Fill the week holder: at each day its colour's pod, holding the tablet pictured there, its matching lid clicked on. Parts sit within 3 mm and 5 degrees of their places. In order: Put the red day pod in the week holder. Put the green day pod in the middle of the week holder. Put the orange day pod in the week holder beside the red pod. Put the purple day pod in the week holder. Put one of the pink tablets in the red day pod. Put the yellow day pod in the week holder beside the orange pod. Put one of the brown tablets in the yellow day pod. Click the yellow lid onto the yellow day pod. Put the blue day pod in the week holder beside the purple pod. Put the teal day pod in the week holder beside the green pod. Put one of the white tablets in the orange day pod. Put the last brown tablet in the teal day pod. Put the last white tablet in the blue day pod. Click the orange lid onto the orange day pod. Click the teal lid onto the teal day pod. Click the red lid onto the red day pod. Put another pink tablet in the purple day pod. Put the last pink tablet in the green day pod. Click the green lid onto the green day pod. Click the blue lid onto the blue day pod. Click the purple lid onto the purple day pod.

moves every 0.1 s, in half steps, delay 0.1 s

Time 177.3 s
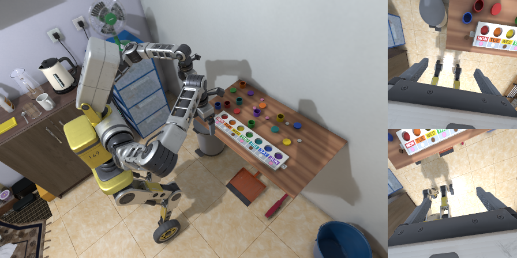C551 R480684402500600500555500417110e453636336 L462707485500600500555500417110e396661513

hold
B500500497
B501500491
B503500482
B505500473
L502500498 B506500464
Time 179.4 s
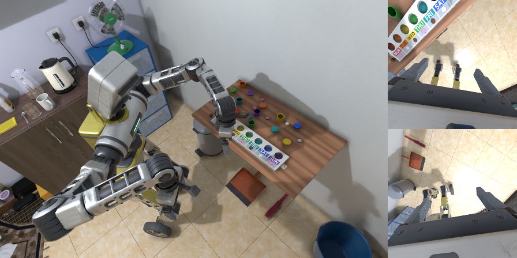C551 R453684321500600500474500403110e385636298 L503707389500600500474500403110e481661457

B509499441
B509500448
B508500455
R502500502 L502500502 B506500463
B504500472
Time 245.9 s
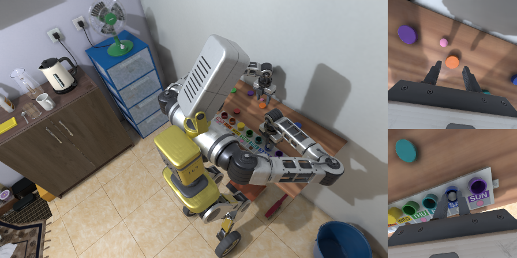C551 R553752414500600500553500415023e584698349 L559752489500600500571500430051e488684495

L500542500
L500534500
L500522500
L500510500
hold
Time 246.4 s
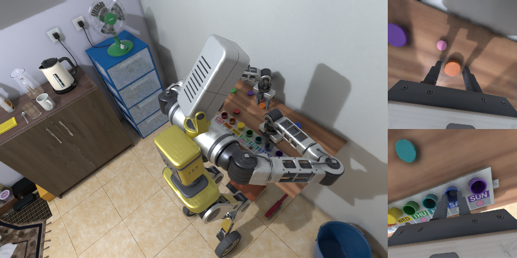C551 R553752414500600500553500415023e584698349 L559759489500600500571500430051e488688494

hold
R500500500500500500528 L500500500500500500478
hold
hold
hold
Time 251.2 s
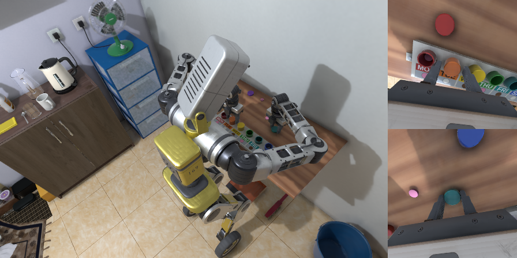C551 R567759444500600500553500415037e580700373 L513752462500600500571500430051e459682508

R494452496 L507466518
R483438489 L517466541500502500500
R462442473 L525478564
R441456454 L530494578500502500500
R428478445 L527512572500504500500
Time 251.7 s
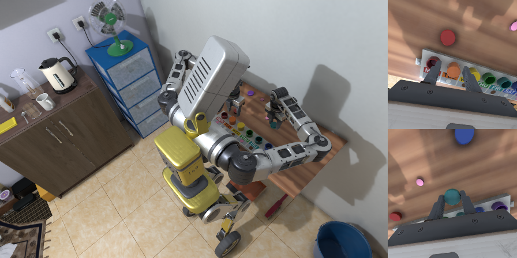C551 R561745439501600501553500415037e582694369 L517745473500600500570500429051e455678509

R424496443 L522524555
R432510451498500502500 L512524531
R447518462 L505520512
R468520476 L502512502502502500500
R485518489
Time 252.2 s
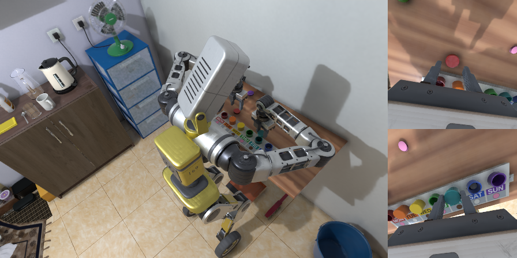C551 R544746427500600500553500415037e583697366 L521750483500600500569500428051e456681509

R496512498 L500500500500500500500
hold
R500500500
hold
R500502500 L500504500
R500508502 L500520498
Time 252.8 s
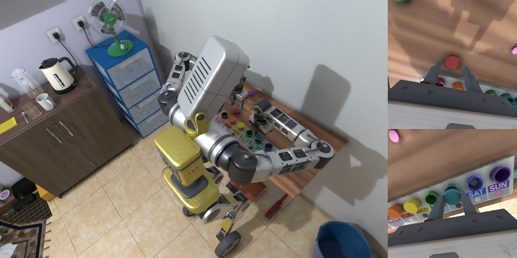C551 R543748426500600500553500415037e582698366 L522750483500600500569500427051e456681509

R500516502 L500538498
R502520502 L500540500
R500520500 L500532500
R500524500 L500520500
R500528500 L500510500
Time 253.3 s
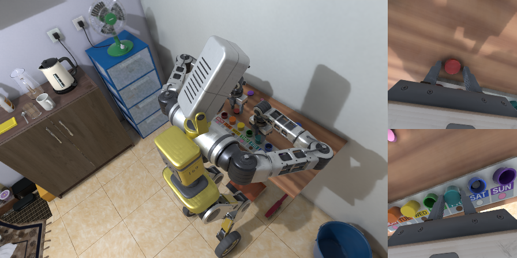C551 R543752426500600500553500415037e582700366 L522759483500600500569500427051e457685509

R502532500 L500506500
hold
R500518498
R500504498
R500502498
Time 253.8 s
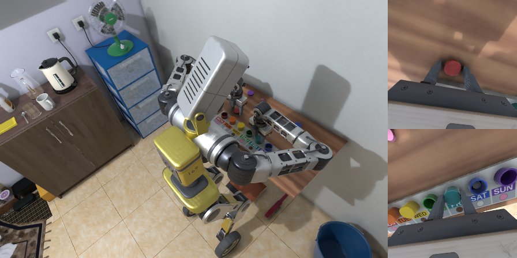C551 R543752426500600500553500415037e582700366 L521760483500600500569500427051e457685509

hold
hold
hold
R500502500500500500514 L500500500500500500478
hold
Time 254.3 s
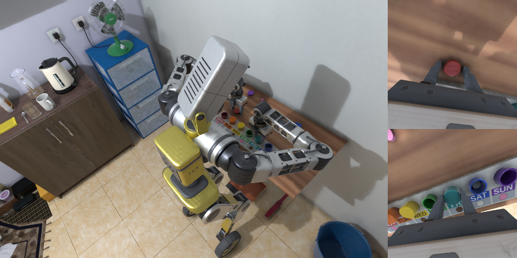C551 R543752426500600500553500415039e582700365 L521759483500600500569500427043e457685509

hold
hold
R500496500 L500498500
R500486500 L500486500
R502472502 L500470500500500500490e496478502
R507456512 L494448496
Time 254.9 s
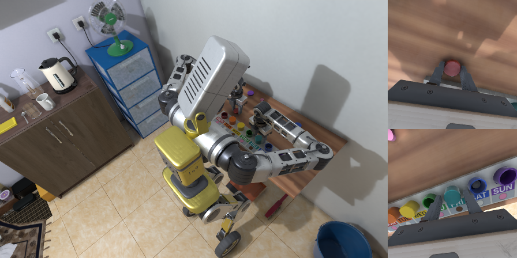C551 R543751426500600500553500415051e582699366 L521757483500600500569500427037e456683509

R512448527 L481434491
R526462556 L452442477
R538484583 L429462465
R543496595 L427490465
R543500595 L440512472
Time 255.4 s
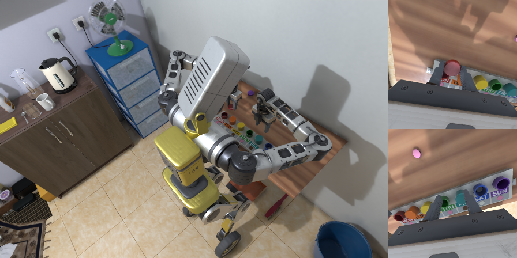C551 R550742441500600500553500415051e580693377 L510744477501600500569500427037e445678510

R545506595 L463522483
R543512591 L483520491
R535526574 L496512496
R524540550
R514538525
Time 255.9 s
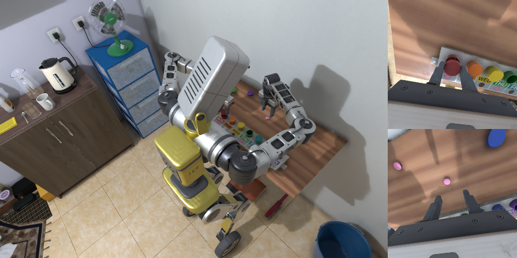C551 R561745463500600500553500415051e571693393 L503748474500600500569500427037e442680510

R505526510
R502514502
R500506502500498500500
hold
hold
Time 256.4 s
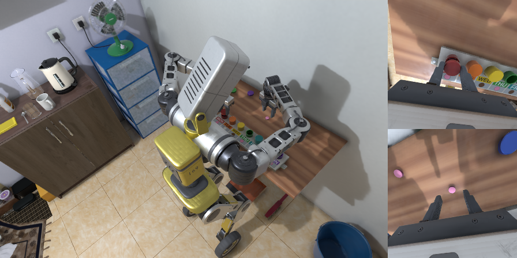C551 R562750466500600500554500416051e570694394 L503748474500600500569500427037e442680510

R500522500500500500482 L500508502
R500544500 L500518502
R500548500 L500520500
R498538500 L500520500
R500524500 L500524500
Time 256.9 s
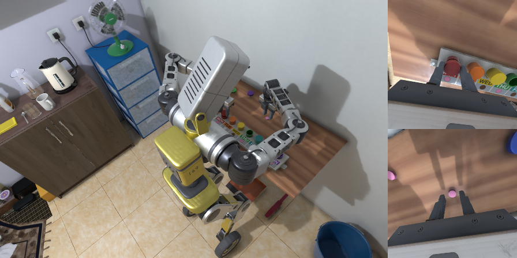C551 R562758466500600500554500416033e568699394 L503751474500600500569500427037e442682510

R500512500 L500528500
L498530500
hold
L498518500e504498500
L498506500e502494500
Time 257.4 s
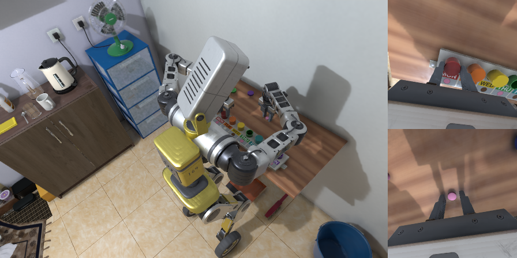C551 R561761465500600500554500416033e568699394 L503752474501600501569500427037e443682510

L498502498
hold
hold
hold
R502500500500500500483 L500502500498500502514
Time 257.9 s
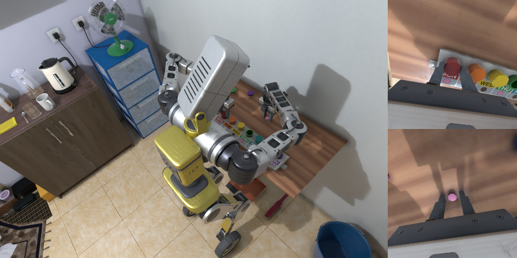C551 R562761466500600500554500416033e568699394 L503752474501600500569500427037e443681510

hold
L498502500500500500500
hold
R500498500 L500498500
R500486500500500500497 L502486500
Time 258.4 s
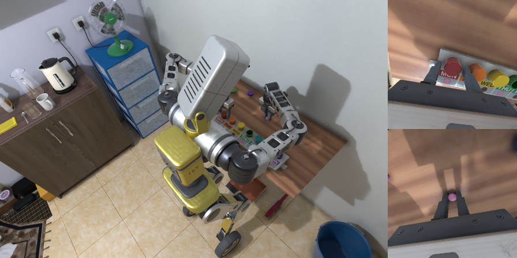C551 R562761466500600500554500416019e568699394 L503753474500600500569500427051e443681510

R500472500 L506472504
R499450492 L527466514
R501436480 L554470526
R500442450e537482455 L579482536
R502458422e545496433 L594492545500502500500
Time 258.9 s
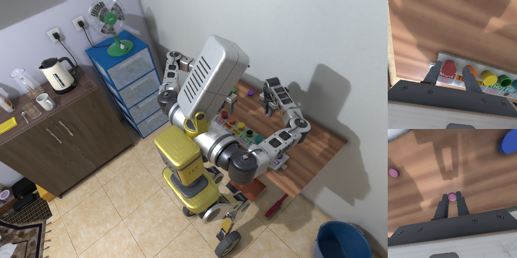C551 R562749462500600500554500416019e573693389 L511746478500600500569500427051e450679510

R503478404 L598496549
R503494398 L598500549
R502500396 L598502547
R502502396 L598502547
R500502396 L598502549
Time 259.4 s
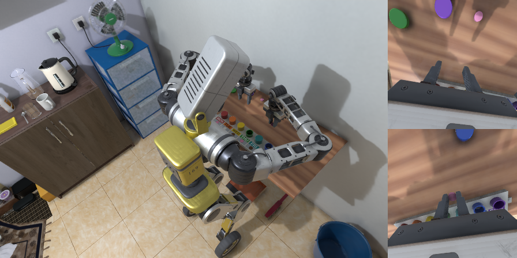C551 R562744436500600500554500416019e584694364 L538745491499600499568500427051e471680505

R500502396 L596504547502502498500
R503506398 L581512540
R503512402 L562520532
R500524420 L536524521
R500534442 L515522509
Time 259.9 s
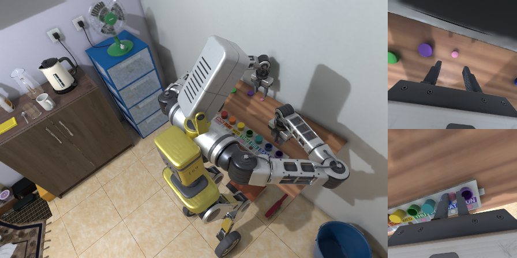C551 R563745411500600500554500416019e585694342 L559747501500600499567500426051e487683496

R500534470 L504514504
R501524488
R500512498 L500502502
R500504500
hold
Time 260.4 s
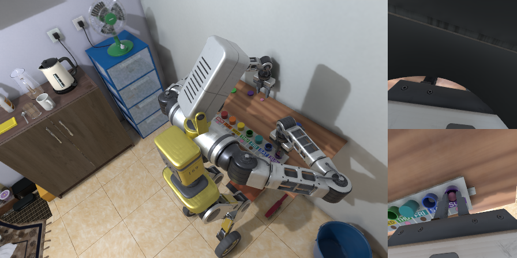C551 R563752402500600500554500416019e583696333 L561750502500600500567500426051e489685494

hold
R500500500500500500504 L500522500500500500482
L500544500
L500548500
L502538500
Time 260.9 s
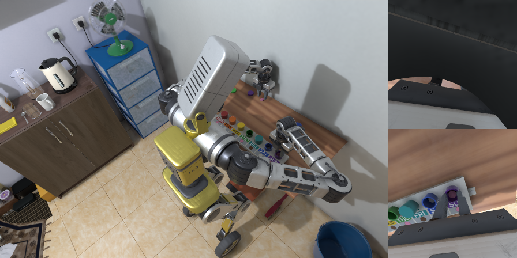C551 R563752402500600500554500416023e583696333 L561757502500600500567500426033e490689493

L502524500
L500512500
hold
hold
hold
R500500500500500500528 L500498500500500500483
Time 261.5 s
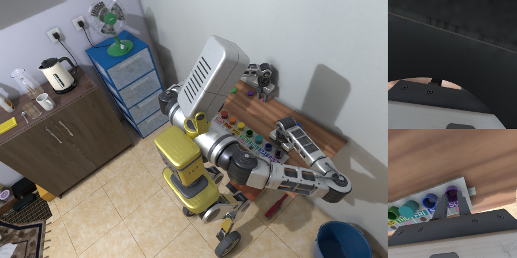C551 R563752402500600500554500416023e583696333 L561761502500600500567500426033e491690492

hold
L500500500
hold
R502492502 L500492500
R504480506 L500478500500500500497
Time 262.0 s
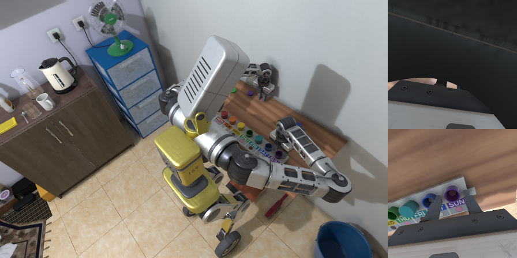C551 R563752402500600500554500416051e583696333 L561760502500600500567500426019e491690492

R516472521 L498458496
R531470544 L495438486
R549478565 L485436461e481454519
R560490580 L471452430
R567498587 L459472409
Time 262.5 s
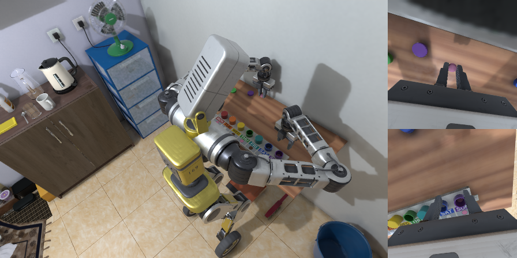C551 R573746416499600500554500416051e585693345 L557746493501600500567500426019e486681497

R569500589 L455490401498500502500
R569500589 L457498399
R569502591 L456502397
R564506584 L456502397
R553514568 L454502397
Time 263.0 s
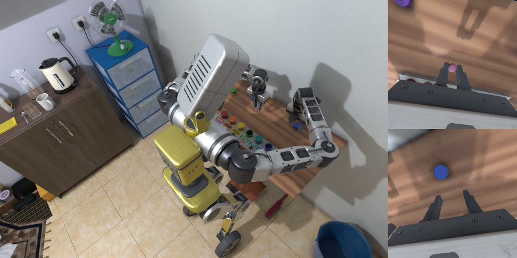C551 R590746438499600499554500416051e584692364 L546745469500600500567500426019e482679499

R537518545 L454502395
R520520525 L456504397e529494480
R509516509 L461514409
R502508502 L471528430
L483532455
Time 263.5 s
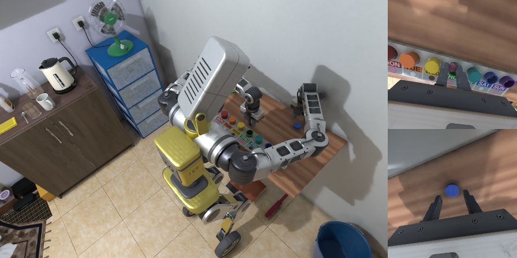C551 R597750446499600500554500416051e580694376 L535747442500600500567500426019e487678496

R500502500 L490530479
L498518494
L500508500
hold
hold
